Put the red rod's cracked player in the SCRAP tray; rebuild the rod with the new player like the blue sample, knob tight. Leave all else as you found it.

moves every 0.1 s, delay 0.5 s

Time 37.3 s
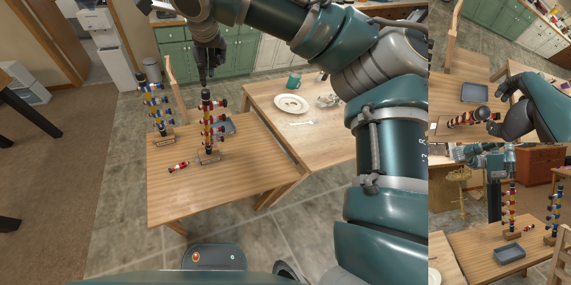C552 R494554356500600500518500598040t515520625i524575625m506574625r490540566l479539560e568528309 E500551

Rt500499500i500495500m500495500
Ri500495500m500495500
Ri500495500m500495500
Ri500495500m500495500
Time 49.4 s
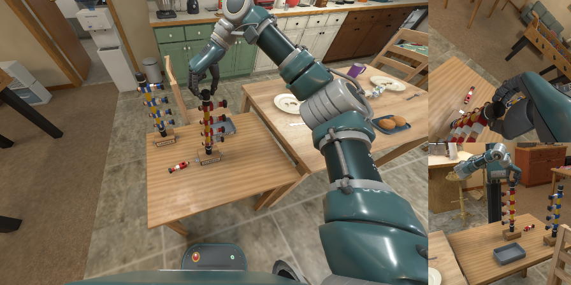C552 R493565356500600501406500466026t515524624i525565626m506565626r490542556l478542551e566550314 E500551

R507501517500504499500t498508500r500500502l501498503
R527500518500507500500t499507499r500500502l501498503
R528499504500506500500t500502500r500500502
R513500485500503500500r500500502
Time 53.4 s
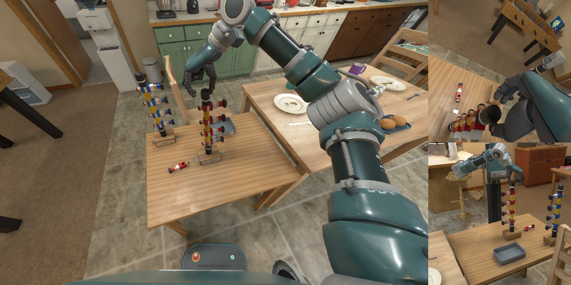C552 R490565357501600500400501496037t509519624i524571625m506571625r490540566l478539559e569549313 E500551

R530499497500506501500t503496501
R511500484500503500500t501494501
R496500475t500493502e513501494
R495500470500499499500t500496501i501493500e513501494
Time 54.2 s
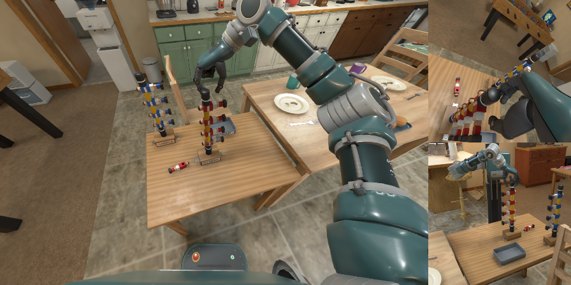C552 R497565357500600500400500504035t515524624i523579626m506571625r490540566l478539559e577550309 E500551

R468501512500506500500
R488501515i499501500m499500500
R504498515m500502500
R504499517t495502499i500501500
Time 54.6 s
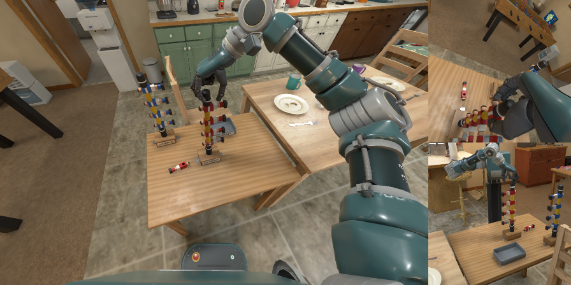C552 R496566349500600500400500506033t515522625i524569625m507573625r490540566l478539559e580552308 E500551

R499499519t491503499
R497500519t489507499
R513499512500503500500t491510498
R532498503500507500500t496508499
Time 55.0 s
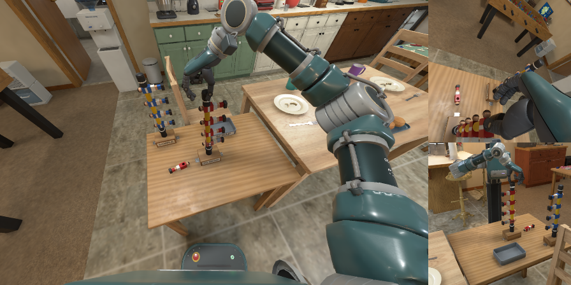C552 R490566355501600500401501511035t523520625i524570625m506570625r490540566l478539559e574550312 E500551

R529498491501506500500t501501500
R508499482501503500500t504498501e517499492
R492500476
R491500470i501494499
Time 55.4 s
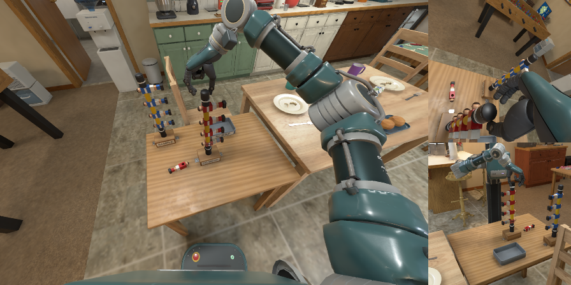C552 R491566361501600499401501513034t512523624i524571626m506571625r490540566l478539559e572550312 E500551

R497500470i501490499
R500501474i500492499
R485501490499503499500i500498500m500491498
R467501508499507499500i500501500m500491498
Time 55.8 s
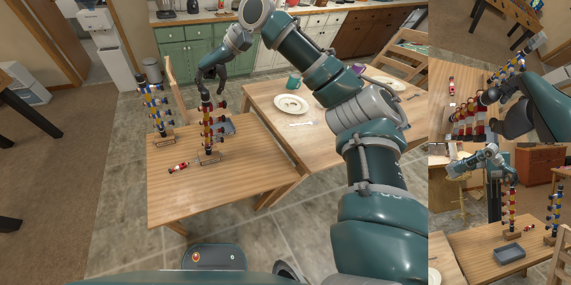C552 R497565357500600501402500520037t514523624i523579626m506571625r490540566l478539559e580550307 E500551

R470500517499506500500m500495499
R491500516i500502500m500500501
R507499514m500502500
R508500516501500500500t495503499m500503500
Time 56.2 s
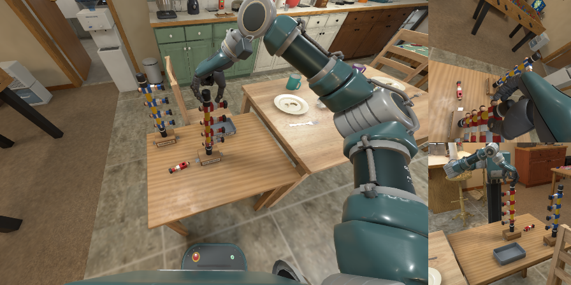C552 R495566349500600501402500521033t515522625i524569625m507573625r490540566l478539559e582551308 E500551

R503500519t491503499m500502500
R500500520501500500500t488506498
R514499511501503500500t490510498e510498495
R532499498501507500500t496508499
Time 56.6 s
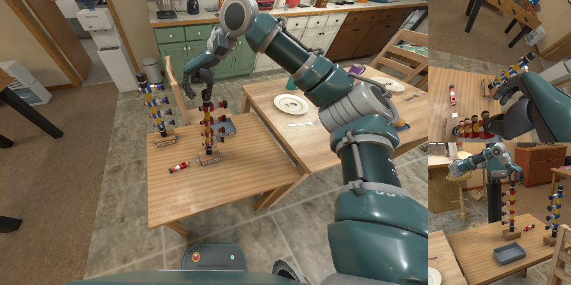C552 R489566355500600499403501526035t523521625i524571625m506570625r490540566l478539559e576550311 E500551

R528498487t502501500
R506498480500503500500t504498501
R489500477
R486500473i501494500
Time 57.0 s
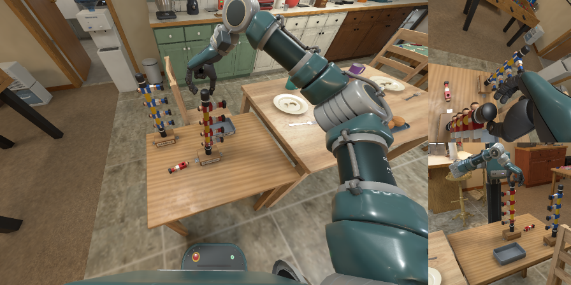C552 R492565362501600500404501527034t512522624i524571625m506571625r490540566l478539559e575549310 E500551

R493500479i501490499
R499500489i501491499m501495499
Ri501498499m501491498
R500501499i501501500m500488498
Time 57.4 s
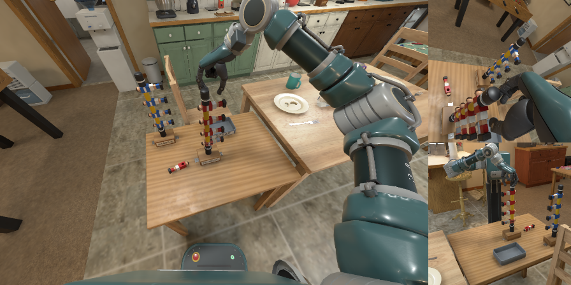C552 R498564356500600500406500534037t514523624i522579626m506572625r490540566l478539559e582548306 E500551

R499501497m500486497
R499501489m499485497
R498501482m499484496
R484501494500503499500m499484495
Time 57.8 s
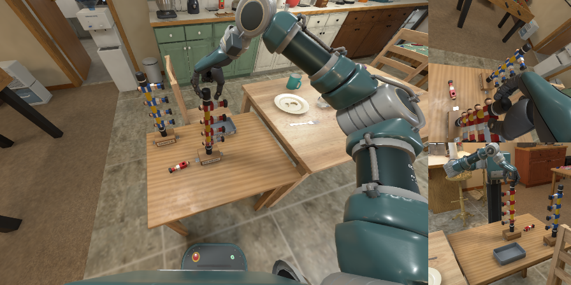C552 R496564352500600501406500534037t515522624i524569625m507580627r490540566l478539559e583549306 E500551

R470500513500507500500m499487496
R475500521500507500500e476493512
R493500517m500503501e493495503
R507499513m501508503
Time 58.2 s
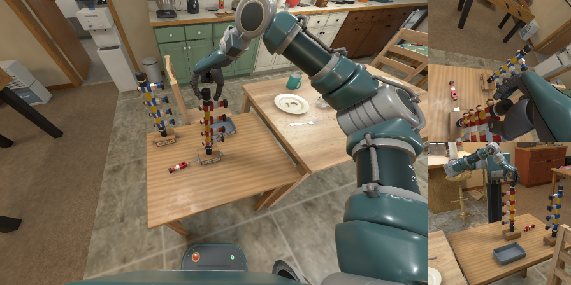C552 R496564349500600500406500533035t515522624i524571625m507574626r490540566l478539559e585549306 E500551

R509500515m501509503
R506500518t492504499
R503500519t490507499
R516500508500503500500t492510498
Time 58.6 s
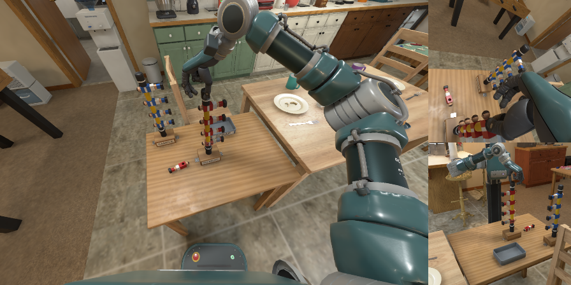C552 R488565354501600500408501540031t519520625i524571625m506562622r490540566l478539559e577547309 E500551

R532500493500507500500t497508499
R526498483t502501500
R503498480t503498501
R485500478500500499500
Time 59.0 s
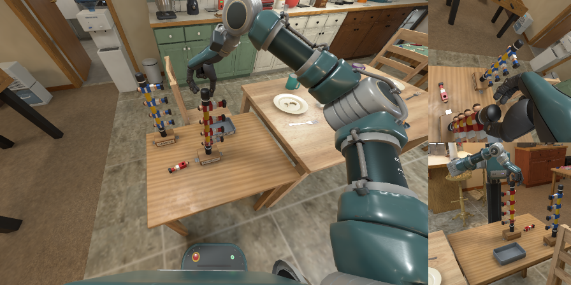C552 R491565362500600500409500541037t514518625i524571625m507571625r490540566l478539559e575547310 E500551

R481500473i501494500
R488499471i501489499
R493500475i500492499
R484501497499503500500i500499500m499493498e489496506
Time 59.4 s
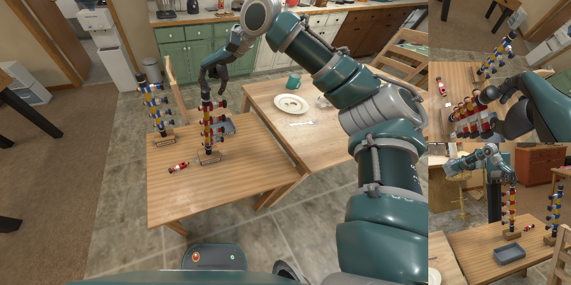C552 R500565358500600501412499547034t514524624i522576626m507571625r490540566l478539559e583548305 E500551

R471501519499507500500i500502500m499494498e472490514
R477500524500506500500m499498499e476494512
R496500516500503500500m500501500e492500504
R510498511m500502501
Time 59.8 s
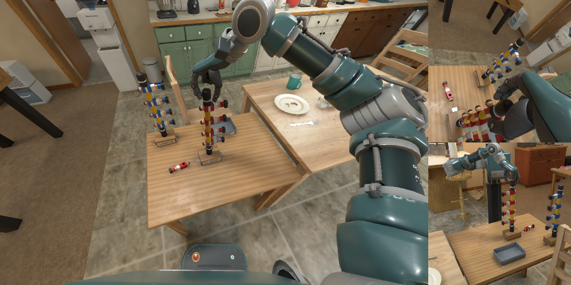C552 R495564348500600501412500547034t515522624i524569625m507574626r490540566l478539559e585548306 E500551

R512499513
R508500517t494504499
R505501517t495508499
R516501503500503499500t498509499
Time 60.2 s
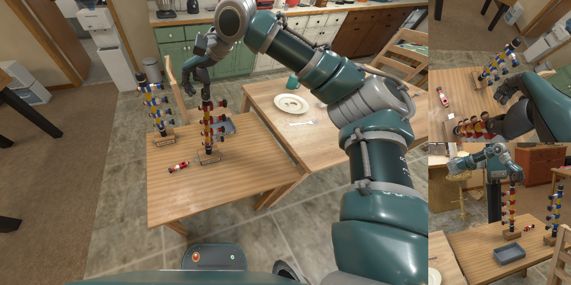C552 R488565355500600499415501553035t518521625i524571625m506570624r490540566l478539559e578546309 E500551

R531499487501507499500t500504499
R523498480501507500500t501500500
R500499481t502498500
R482501481
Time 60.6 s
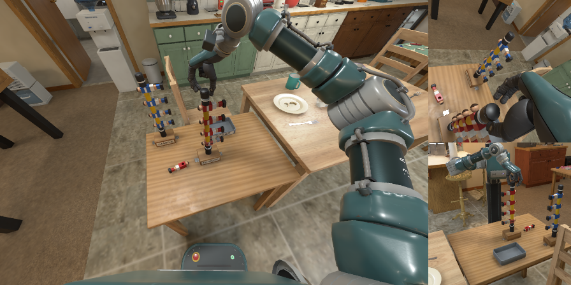C552 R492565362500600499416500554035t514521624i524571625m506571625r490540566l478539559e577546309 E500551

R478501477i501493500e496496502
R485500475i500489499
R490500477i499492499m501494499
R484501498499503500500i500499499m500492498
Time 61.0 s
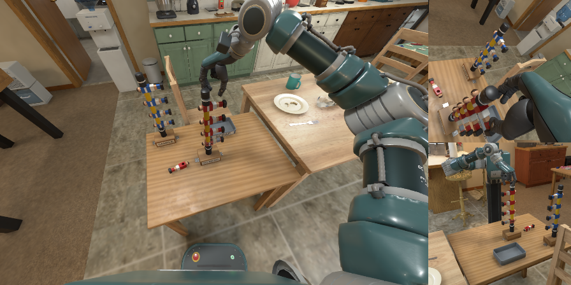C552 R500564357500600501421499561035t514524624i523577626m506571625r490540566l478539559e585547305 E500551

R474501522500507500500i500502500m500493498
R481501527500506500500
R499500516500503499500m500501500
R515499504500505500500m500502501
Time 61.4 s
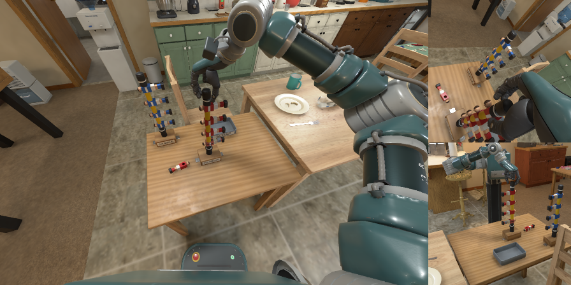C552 R494564348500600500420500560034t515523624i524569625m506575626r490540566l478539559e585545305 E500551

R518499499501508500500t496501500
R512500498501506500500
Rt497502500
Rt500501500
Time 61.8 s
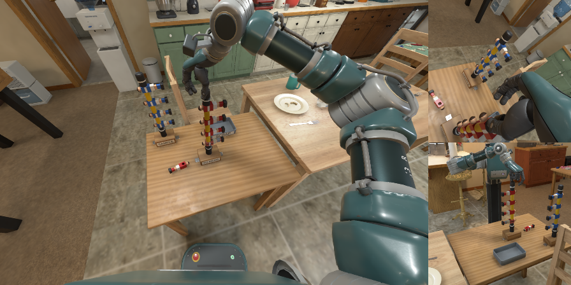C552 R488565356500600499424501565033t518521624i524571625m506569624r490540566l478539559e578544309 E500551

hold
Rt501502500i500499500m500498500
R499499499500499500500t501505500i500496500m500495500
R499499499500498500500m500495500
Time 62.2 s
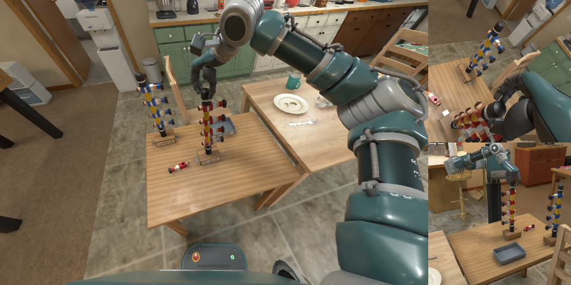C552 R493565356500600500430500571034t514522624i524571625m506571625r490540566l478539559e581544307 E500551

R499500499500499500500t500501500i500496500m500495500
R499500499500501500500t500499500i500496500m500495500
Ri500496500m500495500
R498500499500499500500i500496500m500500499
